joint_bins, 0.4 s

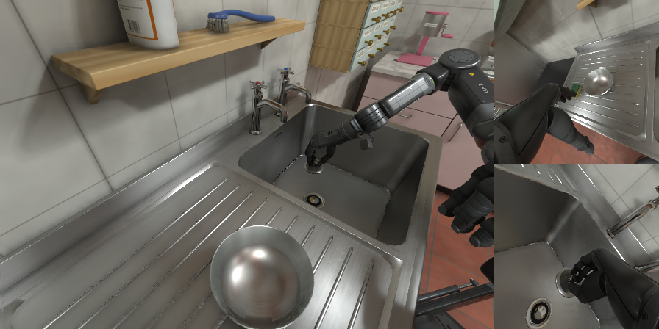R joints 51 113 -57 129 55 -44 62, 381 -489 848, 6 -8 -100, 94 -33 8, 10, tips 16 33 123, 22 62 126, 4 54 126, -12 51 122, -27 53 110. L joints 130 9 -63 87 82 -115 75, 437 -22 1184, 0 0 -100, -100 0 0, 96, tips 15 12 123, 21 -106 124, 4 -106 125, -13 -107 122, -28 -104 102. Torso joints 179. Camera 709 82 1347, -11 -76 -65, -99 13 2

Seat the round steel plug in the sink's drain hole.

141 122 50 127 35 148 196 1 128 127 128 128 128 128 128 128 128 128 128 128 128 128 128 128 128 128 128 128 128 128 255 128 128 128 128 128 128 128 128 128 128 128 128 128 128 128 128
